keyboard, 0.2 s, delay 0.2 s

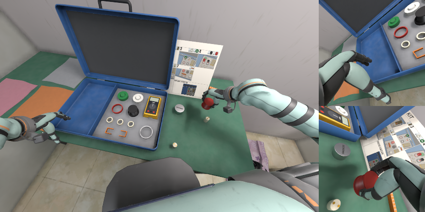R 260 442 305, 1 100 0, -49 0 87, 38, tips 13 12 104, 18 61 105, 3 62 105. L -359 405 144, 2 99 -10, 18 -10 -98, 81, tips 13 10 103, 18 -89 104, 3 -89 105. Base. Head -12 49. Camera 1324, 3 84 53, 100 -3 0

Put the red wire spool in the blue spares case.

R> a44 q1 x14
